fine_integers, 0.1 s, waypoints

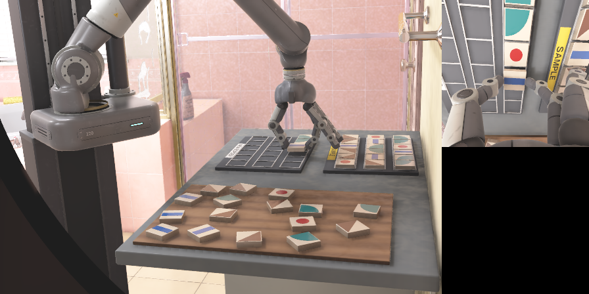R 285 519 49, 2 2 -100, 78 63 2, 43, tips 0 -36 176, 30 111 168, 0 30 178, -30 108 170. Base. Camera 1471 -527 472, -80 53 -26, 57 82 -6
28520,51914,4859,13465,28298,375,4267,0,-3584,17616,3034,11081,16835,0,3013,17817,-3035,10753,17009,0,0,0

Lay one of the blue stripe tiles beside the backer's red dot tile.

28547,51965,4231,13605,28271,275,2876,0,-3097,17521,3034,11374,16638,0,2355,17675,-3034,10734,17023,-1,0,1
